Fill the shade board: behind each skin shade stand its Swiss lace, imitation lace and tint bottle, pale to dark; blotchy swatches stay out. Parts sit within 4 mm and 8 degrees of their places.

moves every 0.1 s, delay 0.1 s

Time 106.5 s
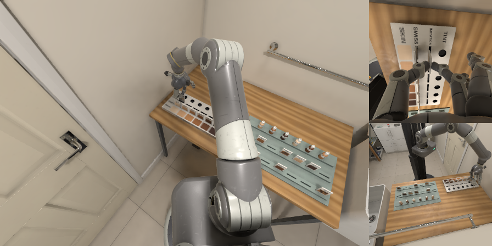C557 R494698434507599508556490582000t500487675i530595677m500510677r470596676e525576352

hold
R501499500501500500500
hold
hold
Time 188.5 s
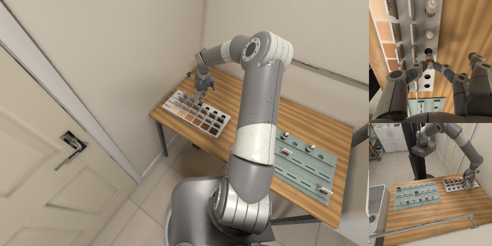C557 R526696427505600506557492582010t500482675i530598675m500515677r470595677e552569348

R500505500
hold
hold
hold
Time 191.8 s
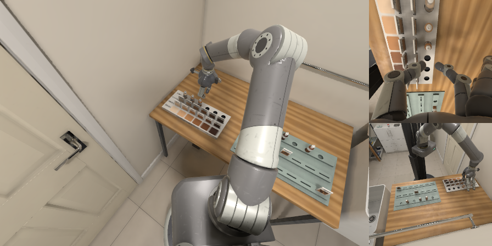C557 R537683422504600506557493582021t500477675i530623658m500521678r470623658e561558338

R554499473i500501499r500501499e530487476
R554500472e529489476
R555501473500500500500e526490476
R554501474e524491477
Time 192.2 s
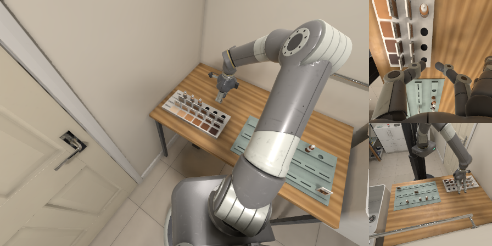C557 R561683410504600506557493582021t500477675i530624657m500521678r470624657e573552327

R554501473e523493477
R554501473e522495477
R554503473500500499500e522498478
R554504473e522499478
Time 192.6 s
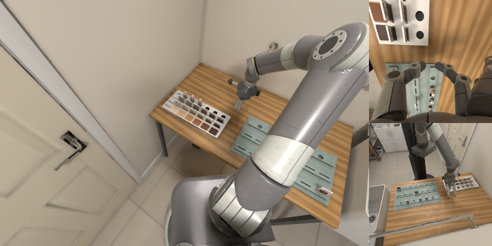C557 R585683398504600506557493582021t500477675i530625657m500521678r470624657e583550317

R554505473e522501479
R554506473e522503480
R553508474e523506481
R552510474
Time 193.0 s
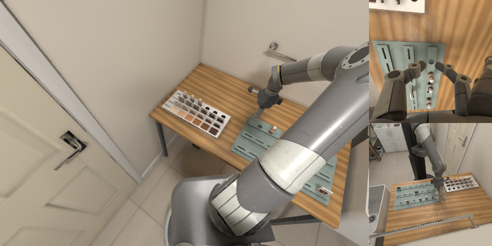C557 R609686386504600507557492582021t500477675i530625657m500521678r470624657e593552308

R547512476
R540514480
R528515487
R515514493
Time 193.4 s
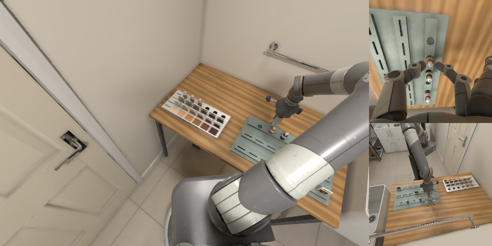C557 R628692376504600506557492582021t500477675i530625657m500521678r470624657e602557303

R505511497
hold
hold
hold
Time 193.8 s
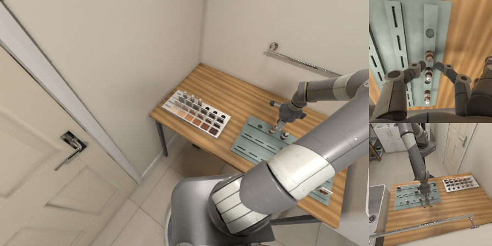C557 R631695375504600506557492582021t500477675i530625657m500521678r470624657e603558303

R500508501
R501515501
R500518501
R500516500
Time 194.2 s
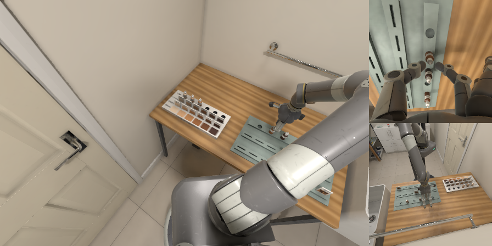C557 R631700375504600506557492582021t500477675i530625657m500521678r470624657e604561305

R499510499
hold
hold
hold
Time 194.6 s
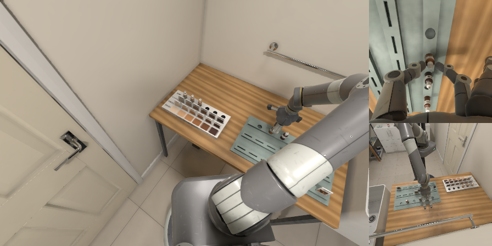C557 R631703375504600506557492582021t500477675i530625657m500521678r470624657e604563306

Rt500503500m500496500
Rm500495500
Rt500504500
Rt500504501m500495500
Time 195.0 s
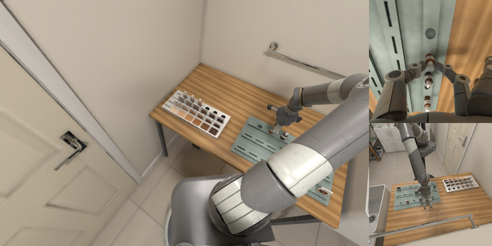C557 R631703375504600506557492582015t500479675i530625657m500517678r470624657e604563306

Rm500495500
Rt500501500m500496499
Rt500506497i500495504m500488495r500495504
Rt500511495i500493506m500481491r500493506
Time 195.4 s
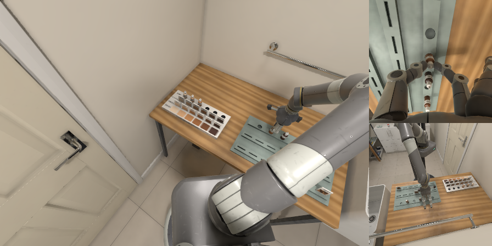C557 R631703375504600506557492582012t500480676i530624657m500516678r470624657e604562306

R500499500t500513494i500493506m500479490r500492506
R500491500t500514494i500492506m500479490r500492506e500496494
R497483502i500492506m500479491r500492506
R485482507i500492506r500492505
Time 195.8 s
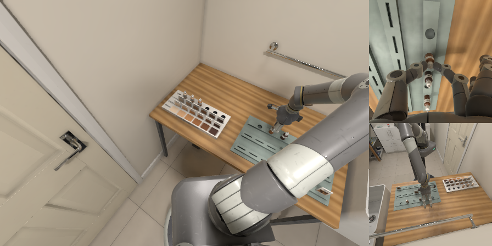C557 R630699375504600506557492582010t500482675i530614665m500515678r470614665e604560305

R468485515i500492505r500492505
R455491522i500492505r500492505
R447495525500500500500i500492505r500492505
R445498526i500492505r500492504e477494522
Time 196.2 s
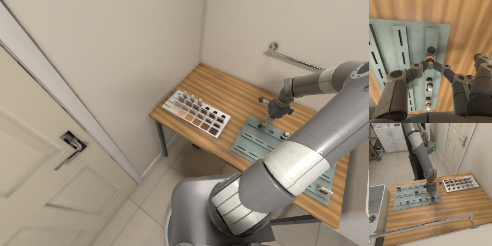C557 R612695384505600507557492582010t500482675i530605671m500515678r470605671e595555311

R444499526i500492504r500492504e478497522
R445499526r500493504e477499523
R444500525e475500523
R444500526i500497501r500497502e474502524
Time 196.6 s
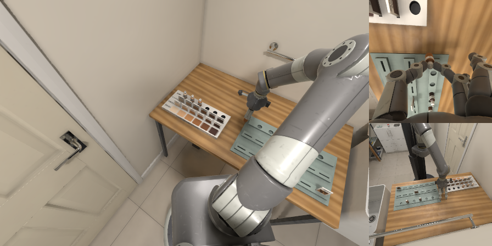C557 R588695396505600506557492582010t500482675i530597675m500515678r470596676e584555322

R445500526e474504523
R445500526e474505523
R444501525e474507523
R445501526501500500500e473509522
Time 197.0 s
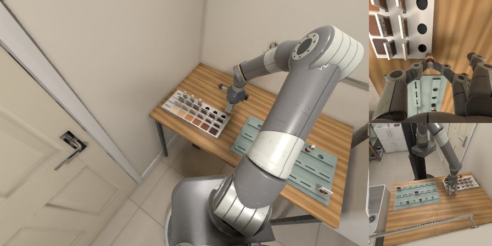C557 R563695407505600506557492582010t500482675i530595676m500515678r470595676e572557332

R447501525e473510521
R453501521e476510519
R462502517
R474504512
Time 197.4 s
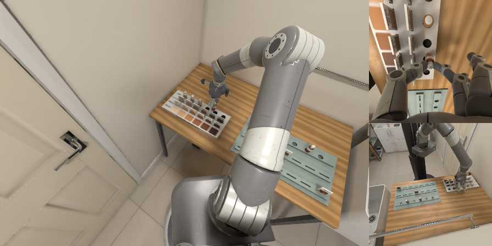C557 R542696417505600507557492582010t500482675i530595676m500515678r470595676e562562341

R485505507
R494503503
hold
hold
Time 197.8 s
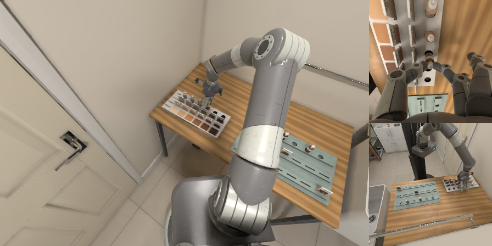C557 R538697419505600507557492582010t500482675i530595676m500515678r470595676e559564343

hold
R498501501
R497503502
R498504501
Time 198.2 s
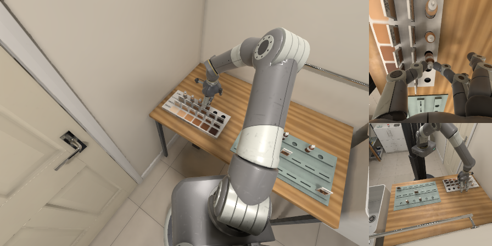C557 R538698419505600507557492582010t500482675i530595676m500515678r470595676e559564343

R499504500
R500505500
R500508500
R500509500
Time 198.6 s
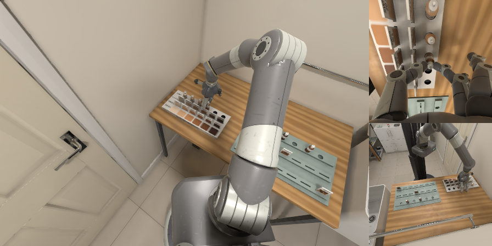C557 R537701419505600507557492582010t500482675i530595676m500515678r470595676e559566345

R500508500
R500505500
hold
hold
Rt500507498m500489496
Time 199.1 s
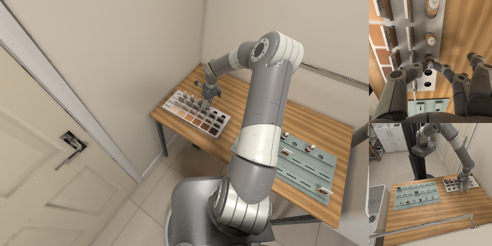C557 R538703419505600507557491582010t500482675i530595676m500515678r470595676e558567345

R500501499499500500500t500499500m500499500
Rt500498500m500501500
Rt500497500m500502500
Rt500497500m500503500
hold
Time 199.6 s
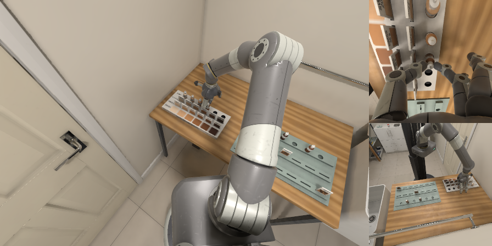C557 R538703419505600506557492582015t500479675i530595676m500518678r470595676e558567345

hold
Ri500513493m500502500r500513493
R500493500t500499500i500520489m500502500r500517491
R500482500i500520488r500521487
R502467499i500517488r500516489
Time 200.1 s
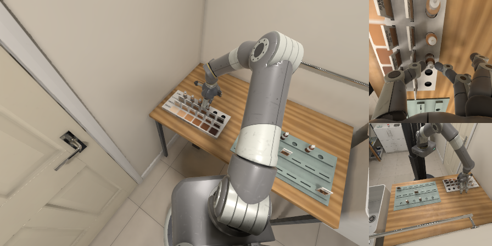C557 R537701419505600506557492582020t500477675i530609669m500520678r470608670e558565344

R505453497i500511491m500501500r500512491e506474479
R518453490i500508494r500509493
R537469480i500505496
R551486473
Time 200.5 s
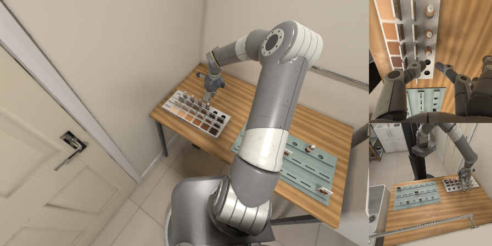C557 R543682416505600507557491582021t500477675i530624658m500521678r470623658e563553333

R557495470r500501498
R558499469i500502498e528489473
R558500469r500503498e528492473
R558501469r500503497
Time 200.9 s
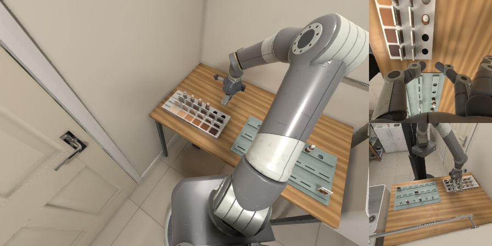C557 R568680403505600507557492582021t500477675i530622659m500521678r470620661e575548321

R557500469r500505496
R557500469r500502498
R557500469
R557500469e523500474
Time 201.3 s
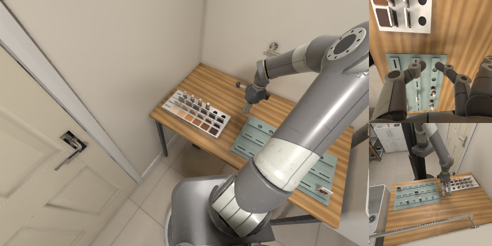C557 R593680389504600507557492582021t500477675i530623659m500522678r470625657e584545309

R558500469e524502474
R558501469e522504476
R557502470e521505477
R556503470
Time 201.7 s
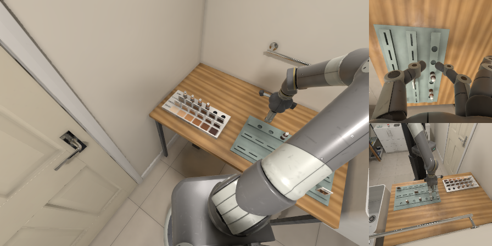C557 R619680375504600507557492582021t500477675i530623659m500522678r470625657e594547298

R557504469
R557506469
R557507470
R557509470e524518481
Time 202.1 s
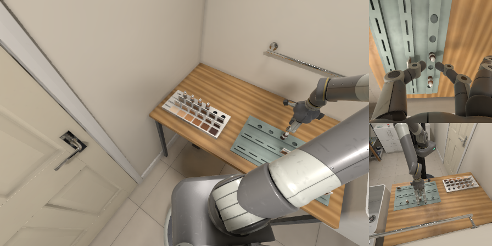C557 R644683362504600507557492582021t500477675i530623659m500522678r470625657e604552290

R555512470e525522481
R551516472
R543518477
R530518484
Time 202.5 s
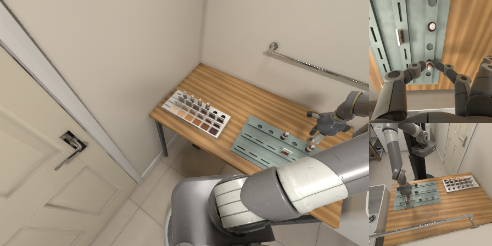C557 R667689349504600506557492582021t500477675i530623659m500522678r470625657e614563283

R516517491
R506513496
R501506499
hold
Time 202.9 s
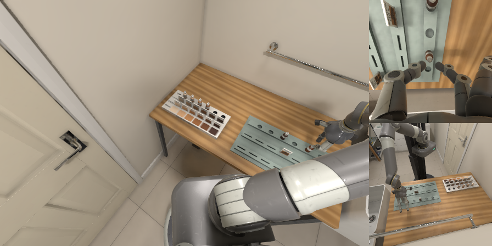C557 R674695345504600506557492582021t500477675i530623659m500522678r470625657e617567283

hold
hold
R499508501
R499515501
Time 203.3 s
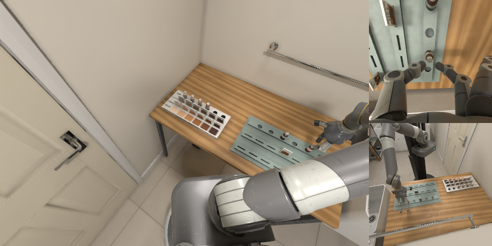C557 R674695345505600507557492582021t500477675i530623659m500522678r470625657e617567283

R500518501
R500517501
R500510500
R500503500
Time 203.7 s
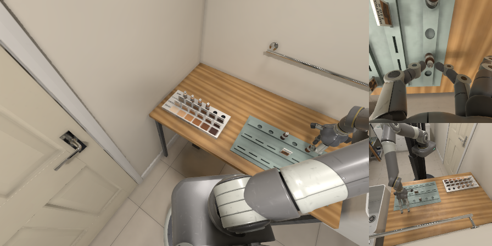C557 R674703346504600506557492582021t500477675i530623659m500522678r470625657e619571285

hold
hold
Rt500504501i500502498m500495500
hold
